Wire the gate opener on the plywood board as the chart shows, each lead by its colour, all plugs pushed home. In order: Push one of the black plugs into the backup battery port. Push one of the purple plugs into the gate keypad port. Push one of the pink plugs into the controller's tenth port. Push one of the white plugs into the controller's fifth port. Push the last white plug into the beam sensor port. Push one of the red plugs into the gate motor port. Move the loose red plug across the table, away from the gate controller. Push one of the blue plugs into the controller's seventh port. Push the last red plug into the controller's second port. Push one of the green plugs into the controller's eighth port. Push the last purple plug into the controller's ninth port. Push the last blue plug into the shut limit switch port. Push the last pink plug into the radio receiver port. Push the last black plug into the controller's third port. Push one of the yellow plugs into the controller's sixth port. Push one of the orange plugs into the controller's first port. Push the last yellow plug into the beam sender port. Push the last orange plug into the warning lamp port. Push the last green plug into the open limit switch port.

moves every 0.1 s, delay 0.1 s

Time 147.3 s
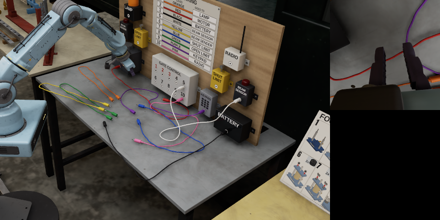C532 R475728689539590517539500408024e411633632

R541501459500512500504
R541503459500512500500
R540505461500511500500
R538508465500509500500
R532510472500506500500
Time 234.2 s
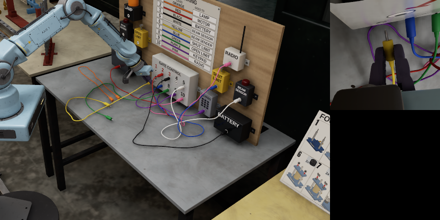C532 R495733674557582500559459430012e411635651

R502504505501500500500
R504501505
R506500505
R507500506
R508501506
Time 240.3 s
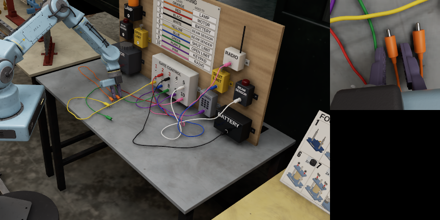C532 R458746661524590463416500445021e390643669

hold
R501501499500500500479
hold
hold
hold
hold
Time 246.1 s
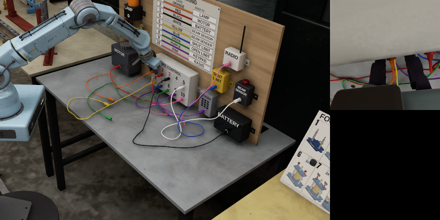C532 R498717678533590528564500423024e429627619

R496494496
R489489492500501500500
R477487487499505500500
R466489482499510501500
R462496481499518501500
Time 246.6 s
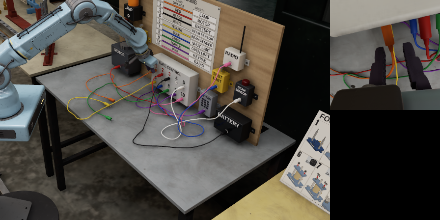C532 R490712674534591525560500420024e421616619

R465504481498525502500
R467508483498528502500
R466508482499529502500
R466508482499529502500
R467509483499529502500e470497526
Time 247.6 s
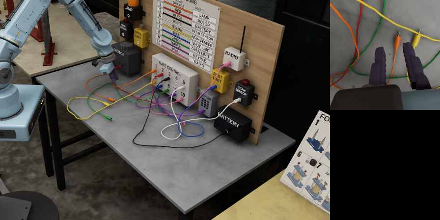C532 R452721655532594487462501408024e388608647

R472519483500520502500
R481518488500512501500
R492514493500505500500
R498508496
hold
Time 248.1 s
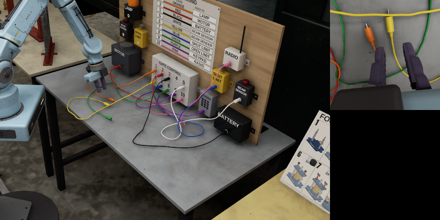C532 R441730648526594480439500420024e386612652

hold
hold
R502507499499500499500
R505514497498501497500
R507522496496502495500
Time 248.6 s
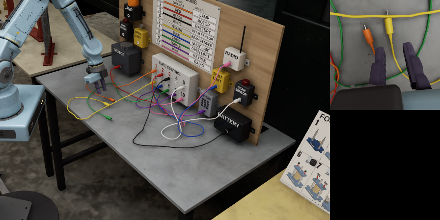C532 R442732648527594479439500421024e387616655

R509526495495503493500
R508525495496502495500
R506521495498501498500
R505515496
R503509498
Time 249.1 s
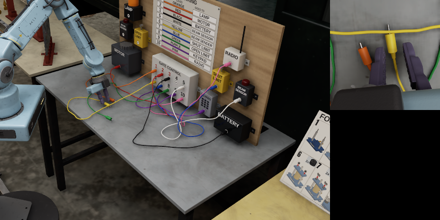C532 R446745645533590472437500423024e388630664

R501504499
hold
hold
R500500500500500500476
hold
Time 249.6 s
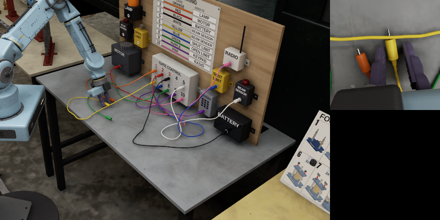C532 R447746645533590472437500423023e388630664

hold
hold
hold
hold
hold
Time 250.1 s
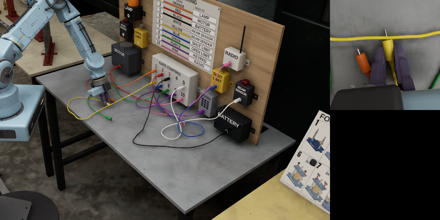C532 R447746645533590472437500423012e388630664

hold
R496499503
R492498506
R486497511
R482495515
R485489513
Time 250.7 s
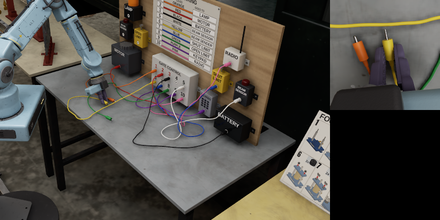C532 R441745649533590472437500423012e382629666

R492482510
R496470518500496500500
R497460530500490500500
R498458541500481500500
R501460546500473500500
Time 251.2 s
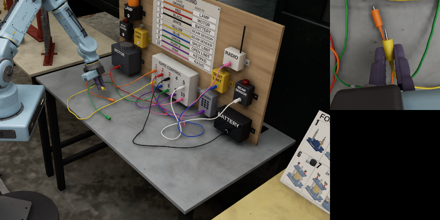C532 R438728663537590478450500414012e371617662

R503463549500469500500
R504465550500469500500
R504467553500469500500
R505469554501469500500
R506470554501469500500
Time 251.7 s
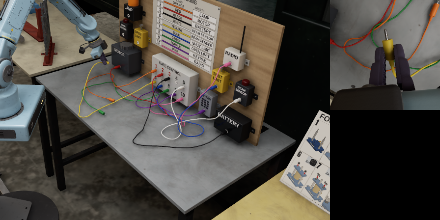C532 R441708691543590502506499400012e372607653

R507471554501468500500
R508473555501468501500
R510476554501470501500
R514481551501477500500
R517487547500484500500
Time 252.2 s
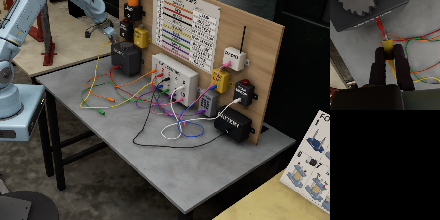C532 R447693720536590525558500419012e387609649

R516495533500492500500
R513501518
R506502508
R502501503
hold
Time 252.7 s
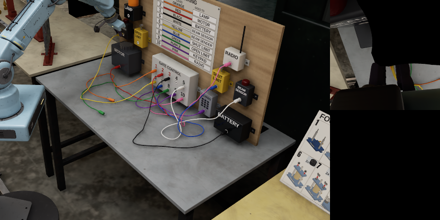C532 R453692730534590528564500423012e393617653

hold
R498503503
R496506508
R494509512500500501500
R493510514
R495509513
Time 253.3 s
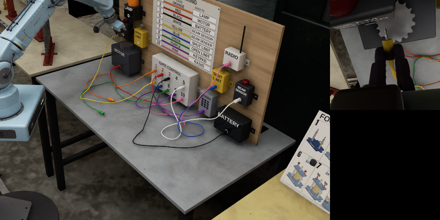C532 R451695734533590528564500423012e393621656

R497506511
R501503507
R504501505
R504501504
R504500503
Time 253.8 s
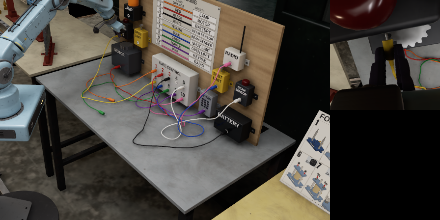C532 R451697738533590528564500423012e393626659

hold
R502501501
hold
hold
R504501503
R506501505
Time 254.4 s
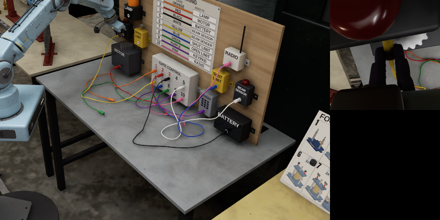C532 R451697739533590528564500423012e394627659

R507501506
R507501506
R509501507
R507501506
R505501504
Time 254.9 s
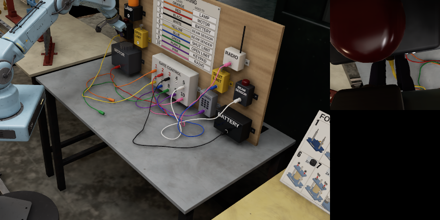C532 R453697740532591527563500423012e395630660

R502501501
R501501501
hold
hold
R501501501500499500512
hold
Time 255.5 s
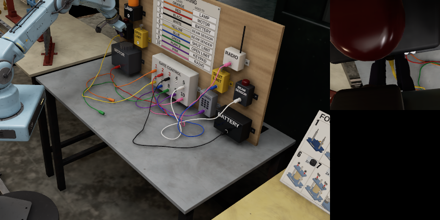C532 R453697740533590528564500423012e395629660

hold
hold
R500499501
R498498503
R495495501
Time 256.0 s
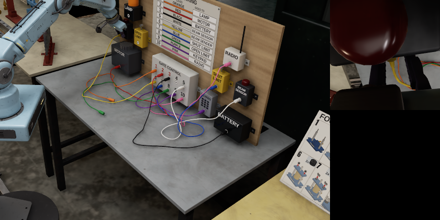C532 R453697741533590528564500423024e395630660

R492490495
R490489483500502500500
R488493467499506500500
R490502455499512501500
R495513447499522502500
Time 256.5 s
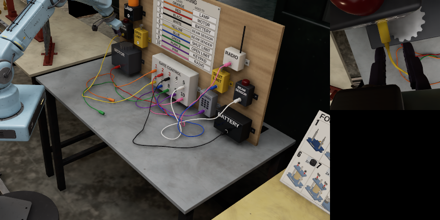C532 R448693731534590525559500419024e388615654

R499521444498528502500
R500523445498530502500
R500523446499530502500
R500524446499530503500
R500525446499531503500
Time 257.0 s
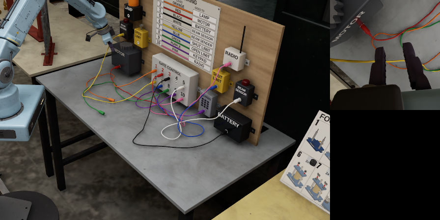C532 R446705701538592505510501401024e380609653

R500525447499530502500
R499526448500530502500
R500527448500530503500
R501528451500526502500
R502528455500521502500
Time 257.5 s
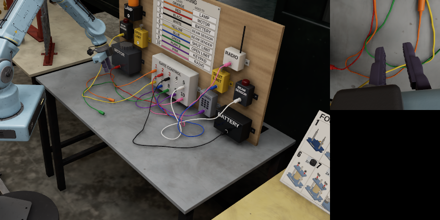C532 R446720672530594485455500411024e382613655

R502525465500514501500
R503520479500507500500
R502512491
hold
hold
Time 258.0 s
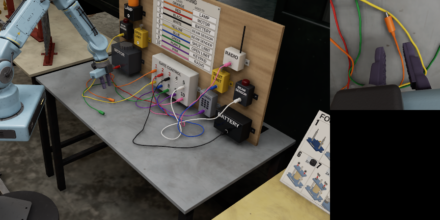C532 R446730659526595480440500420024e387617656

hold
hold
R499506500499497499496
R499514500498494497500
R498521500497491494500
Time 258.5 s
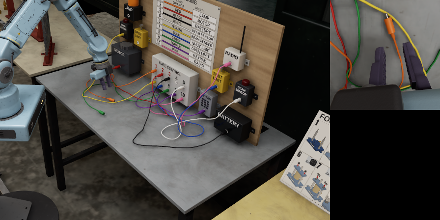C532 R446733659529594480443500418024e386619658

R497526500496489493500
R497525500496492494500
R498521500498496497500
R499515499
R501509499
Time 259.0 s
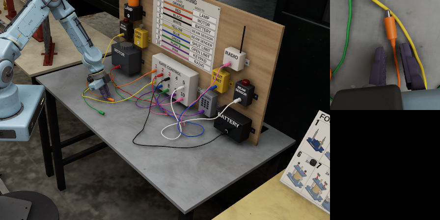C532 R445745659539590480454500411020e382630667

R503504498
R506501496
R509501494
R510501495
R510501495
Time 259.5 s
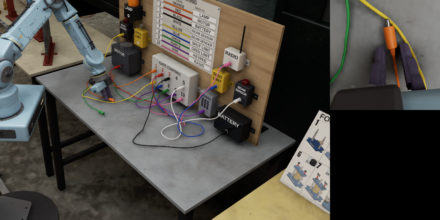C532 R448746657538590480454500411020e386631666

R508501496500500500480
R504501498
hold
hold
hold
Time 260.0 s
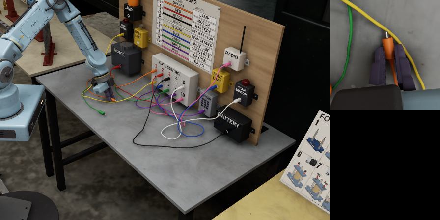C532 R450746656538590480454500411012e388631665

hold
hold
hold
R499493501
R497483504
R495468510500498500500
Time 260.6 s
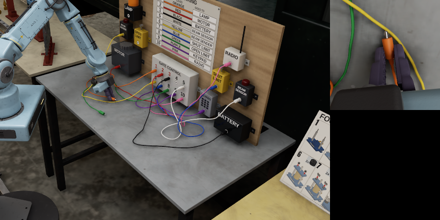C532 R450743656538590480454500411012e386628664

R494456516500494500500
R496448522500487500500e484459478
R498448525500481500500
R501449528500478500500
R502450530500477500500
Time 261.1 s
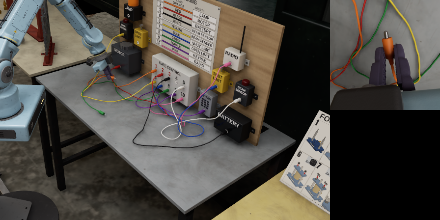C532 R448716668542590491479500402012e378608652

R503449531500476500500
R503450531500476500500
R503452532501477500500
R504453533501477501500
R505452534500476501500
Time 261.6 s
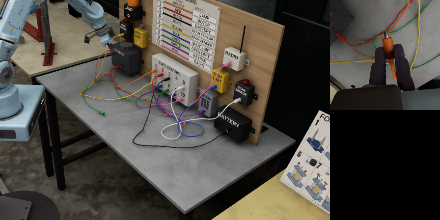C532 R450688686542590510524500403012e380595636

R507452535500476500500
R508454536501477500500
R510456537501478500500
R514465537500483500500
R517474535500489500500
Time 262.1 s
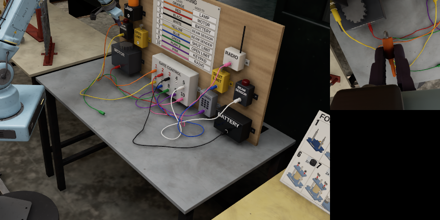C532 R456664705535590526560500420012e389596631

R516486526
R512496515501499500500
R506500507
hold
R500500500
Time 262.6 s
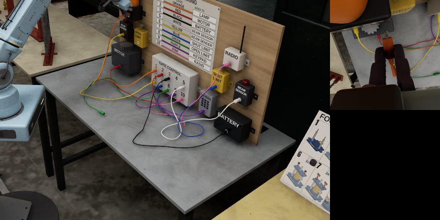C532 R461660713533590528564500423012e394602636

hold
hold
R499502501
R497504504
R494507509499500501500
R492508512
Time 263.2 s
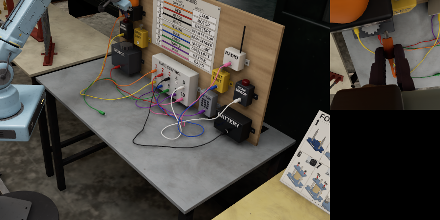C532 R460661714533590528564500423012e394603638

R493508512499500501500
R496507509
R500504507
R503501506
R504500505
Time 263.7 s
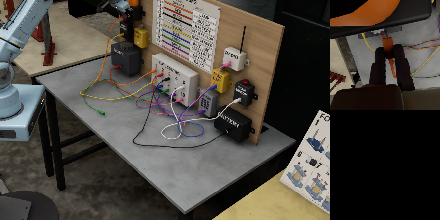C532 R459664720532591527564500423012e394607642

R505500505
R507499504
R508500505
R508500505
R510500507
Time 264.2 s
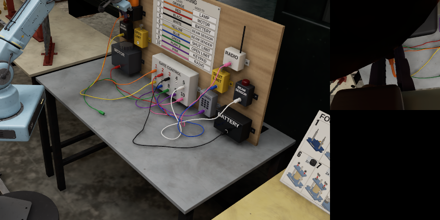C532 R460665722531591526564500423012e396611644

R506499503
R503500501
R501500499
hold
hold
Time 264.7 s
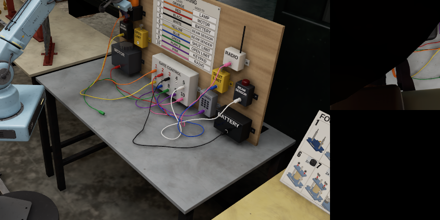C532 R460665722532591527564500423012e396610643

R501499499500500500512
hold
hold
hold
hold
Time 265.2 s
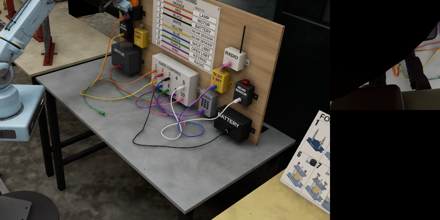C532 R460665722532591527564501423024e396610643

R500499501
R498496502
R494492498
R489489490
R485494476500502500500
R484505464500506500500
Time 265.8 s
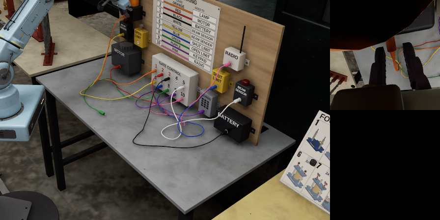C532 R457661719532591527564500423024e392603639

R486519456499513501500
R489530453499519501500
R490534452499523501500
R490535452499524502500
R491535453498525502500
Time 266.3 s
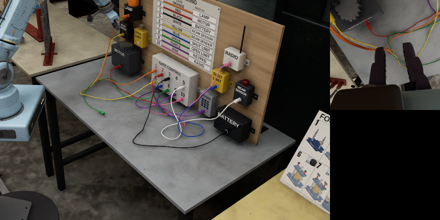C532 R450675695537591516537501407024e381593632

R492537452498526502500
R491535454499525502500
R490536452499525502500
R491536454500525501500
R491537454500525501500
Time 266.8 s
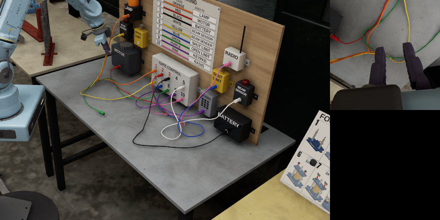C532 R444695669536593496489500401024e377594636

R491537455500525502500
R491538454500525502500
R492538455500524502500
R492538457500523502500
R494537461500518501500
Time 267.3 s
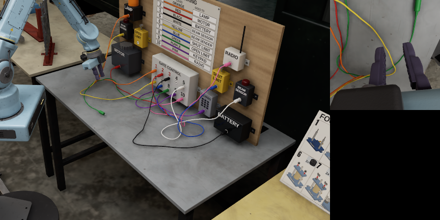C532 R439716644528594482445500416024e382601643

R496533467500511501500
R499525477500505501500
R500516488
R500507496500500500500
hold
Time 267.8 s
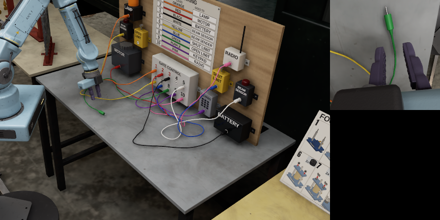C532 R437730631524595478433500426024e391608646

R500500500
R500500500
R500501499
R503507498499499498500
R505515497497499497500
R508522495495498495500
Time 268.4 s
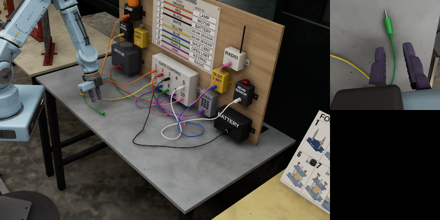C532 R439734630526594476434500425024e391612649

R510526492495497493500
R509525493496498494500
R507520495
R505514496
R503508497
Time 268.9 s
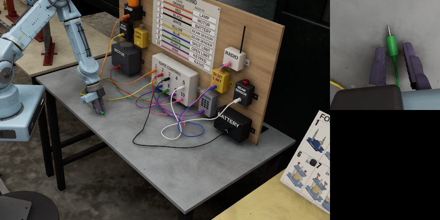C532 R443745627533590472436500423024e394627659

R501504499
R500501500
R500501500500500500476
hold
hold
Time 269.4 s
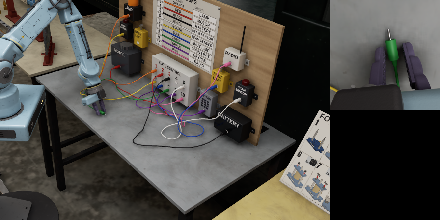C532 R443746627534590472436500423016e394628659

hold
hold
hold
hold
hold
R500496500
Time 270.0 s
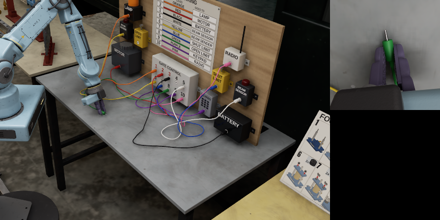C532 R443746627534590472436500423012e394628659

R500490501501499501500
R500480504502497503500
R502471508503494505500
R504464518505489507500
R507460527507483509500
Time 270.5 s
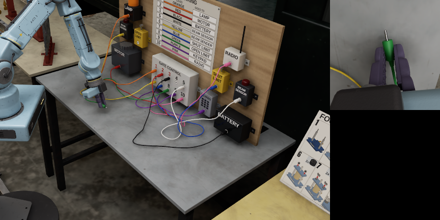C532 R444734631530593480444500417012e394613647

R509463533506477506500
R512468538505472502500
R512472541505470500500
R512474542505470500500
R512476542506470501500
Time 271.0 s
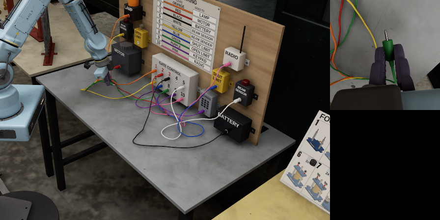C532 R450716652529596504492507400012e397599628

R511478542506471502500
R512479543505470502500
R512480544505470502500
R513479547508473502500
R515478549511477502500
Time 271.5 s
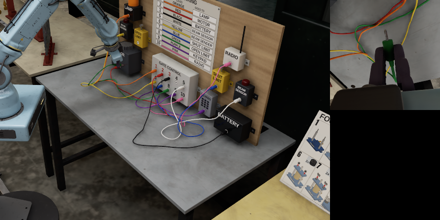C532 R457703676518595527545517413012e411602613

R517479550514485501500e531524487
R520482549517493501500e530527492
R525488545516497501500
R527496538513498501500
R522501527508499502500
